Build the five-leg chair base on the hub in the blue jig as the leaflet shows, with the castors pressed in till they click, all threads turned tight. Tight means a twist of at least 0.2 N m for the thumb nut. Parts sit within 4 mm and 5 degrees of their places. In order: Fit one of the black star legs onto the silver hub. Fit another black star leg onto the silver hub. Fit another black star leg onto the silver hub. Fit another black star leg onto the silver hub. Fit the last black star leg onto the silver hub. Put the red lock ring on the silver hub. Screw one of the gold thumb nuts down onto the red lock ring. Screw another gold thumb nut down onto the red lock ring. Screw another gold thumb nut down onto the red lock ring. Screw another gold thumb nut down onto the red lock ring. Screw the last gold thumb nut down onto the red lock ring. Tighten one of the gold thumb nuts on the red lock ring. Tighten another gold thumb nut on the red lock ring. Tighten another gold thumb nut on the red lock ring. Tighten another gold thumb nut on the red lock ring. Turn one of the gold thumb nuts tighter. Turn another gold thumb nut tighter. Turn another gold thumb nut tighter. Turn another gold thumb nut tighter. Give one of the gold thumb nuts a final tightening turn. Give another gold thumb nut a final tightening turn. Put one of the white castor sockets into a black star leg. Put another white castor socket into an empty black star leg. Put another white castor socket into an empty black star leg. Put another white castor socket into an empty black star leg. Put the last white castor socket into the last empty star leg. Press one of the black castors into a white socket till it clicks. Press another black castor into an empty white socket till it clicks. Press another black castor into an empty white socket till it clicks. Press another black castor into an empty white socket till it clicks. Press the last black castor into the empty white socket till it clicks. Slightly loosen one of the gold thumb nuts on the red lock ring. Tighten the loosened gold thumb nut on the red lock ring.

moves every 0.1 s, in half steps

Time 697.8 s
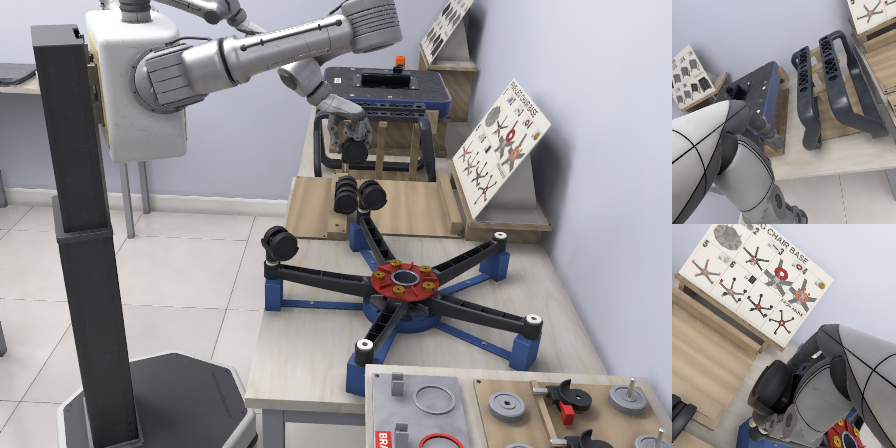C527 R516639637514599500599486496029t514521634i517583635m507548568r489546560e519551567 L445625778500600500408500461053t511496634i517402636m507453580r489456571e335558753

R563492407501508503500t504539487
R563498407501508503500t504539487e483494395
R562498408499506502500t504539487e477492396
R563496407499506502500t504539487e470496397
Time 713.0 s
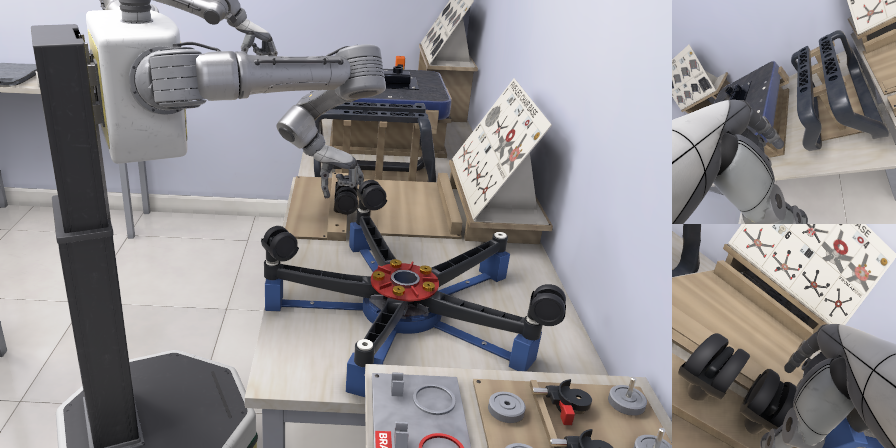C527 R513682662513599500599487497052t511504634i516598635m507547580r489543571e517583602 L445625778500600500408500461053t511496634i517402636m507453580r489456571e335558753

R499530497
R497524496
R499512497
hold
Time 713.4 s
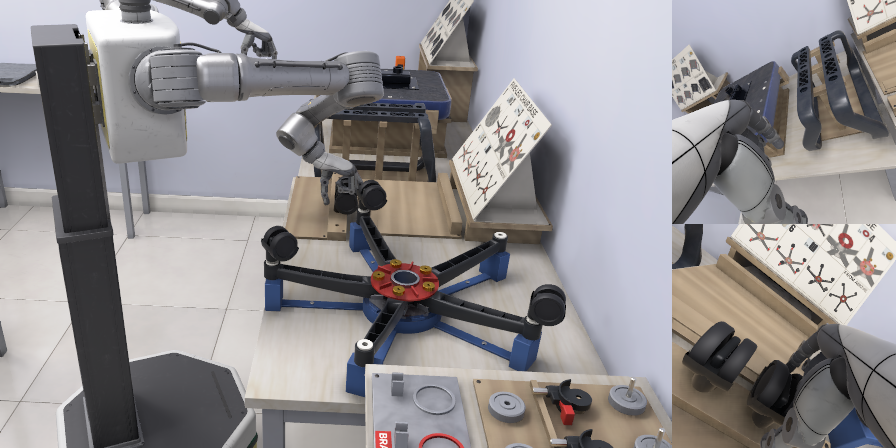C527 R513686661514599500599486497052t511504634i516598635m507547579r489543571e516587603 L445625778500600500408500461053t511496634i517402636m507453580r489456571e335558753

hold
R499500497m500500502
hold
Ri500499500
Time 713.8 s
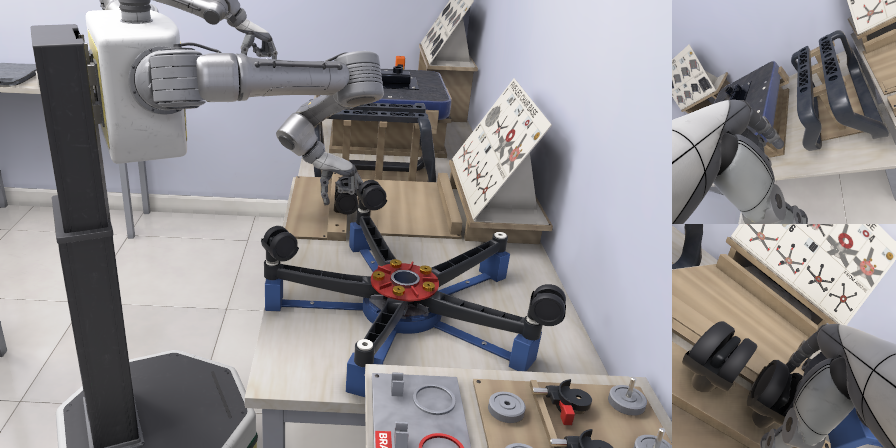C527 R513686661514599500599486497052t511504634i516598635m507547580r489543571e516587603 L445625778500600500408500461053t511496634i517402636m507453580r489456571e335558753

Rt501503500i500496500m500500501
Ri500495500
Rt501504500i500495500
Rt501504500i500501500
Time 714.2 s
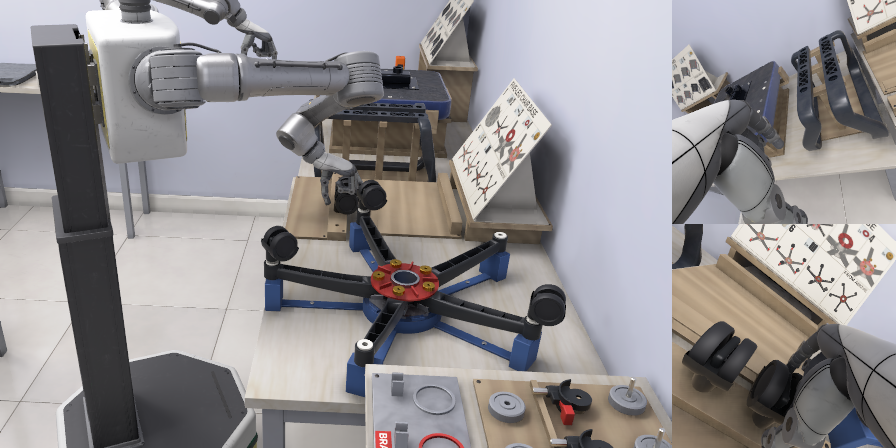C527 R513686661514599500599486497047t512508634i516595635m507547580r489543571e516587603 L445625778500600500408500461053t511496634i517402636m507453580r489456571e335558753

Rt501504500i500501500
Rt501504500
hold
Rt501503500
Rt500503500
hold
